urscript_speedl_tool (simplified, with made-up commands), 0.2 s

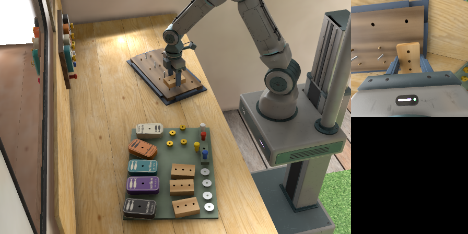R -14 1101 1493, 0 100 0, 51 0 -86, 51. Base. Camera 1174, -1 66 75, 100 1 0

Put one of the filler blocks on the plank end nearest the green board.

speedl(in_tool([-0.001, -0.003, 0.001, 0.00, 0.00, 0.00]), a=5)
rq_move(144)
set_base([0.000, 0.000, 0.00])
